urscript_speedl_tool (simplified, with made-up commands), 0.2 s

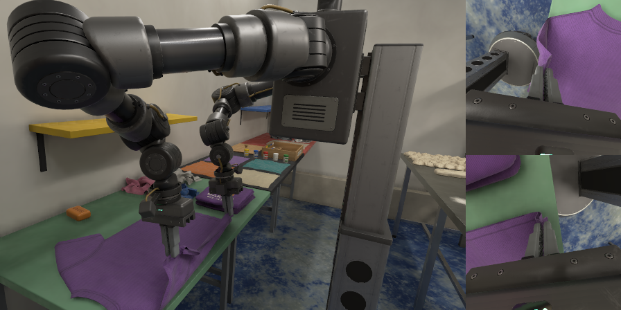R 10 416 883, 17 98 -7, 90 -18 -39, 4. L -117 358 544, 12 99 -5, -91 13 40, 4. Base. Camera 467, 1 23 97, 100 -6 0

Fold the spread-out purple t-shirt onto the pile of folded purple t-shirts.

right: speedl(in_tool([0.000, -0.038, -0.015, -0.24, 0.02, 0.00]), a=5)
right: rq_move(255)
left: speedl(in_tool([0.002, 0.105, -0.031, 0.18, 0.03, -0.01]), a=5)
left: rq_move(255)
set_base([0.000, 0.000, 0.00])
